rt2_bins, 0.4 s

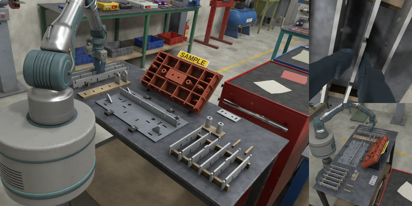R 638 279 34, 0 -1 -100, 25 97 -1, 15. Base. Camera -545 -656 692, 80 36 -49, 47 -88 12

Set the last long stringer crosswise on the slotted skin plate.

0 128 127 121 128 128 128 213 128 128 128
